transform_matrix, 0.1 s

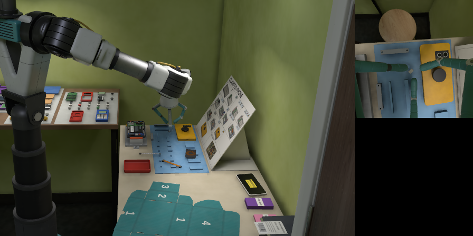R 646 -205 817, 29 9 -95, 11 -99 -6, 30, tips 0 -21 166, 18 10 166, -19 11 166. Base. Camera -913 -1261 1677, 77 50 -39, 56 -82 4
matrix: 0.951 0.112 0.288 0.646 0.091 -0.992 0.087 -0.205 0.296 -0.056 -0.954 0.817; gripper: 0.030; thumb: 0.000 -0.021 0.166; index: 0.018 0.010 0.166; middle: -0.019 0.011 0.166
base: 0.000 0.000 0.000

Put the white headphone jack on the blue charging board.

matrix: 0.960 -0.081 0.269 0.644 -0.092 -0.995 0.029 -0.205 0.265 -0.052 -0.963 0.817; gripper: 0.033; thumb: 0.000 -0.023 0.167; index: 0.020 0.012 0.167; middle: -0.021 0.012 0.167
